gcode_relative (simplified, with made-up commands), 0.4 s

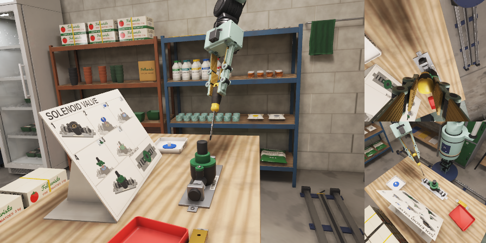R 655 32 249, 7 55 -83, -84 48 25, 32. Camera 520 949 362, 27 -93 -23, -96 -27 -6

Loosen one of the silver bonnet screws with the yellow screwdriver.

G91 G1 X5.5 Y61.6 Z26.5 A-11.7 B4.5 C-8.2 S22.4
